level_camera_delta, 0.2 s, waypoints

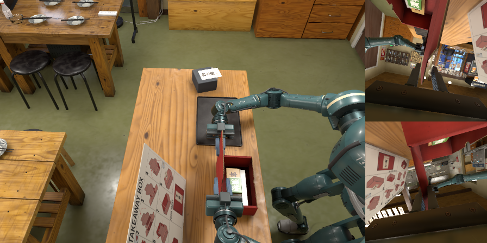R 146 929 615, -5 14 -99, 100 -1 -6, 9. L 129 856 448, 5 24 97, -100 0 5, 28. Base. Camera 1940, 0 77 64, 100 0 0

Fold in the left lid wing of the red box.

R500500500500502500499 L476505465500491500514 B500500500
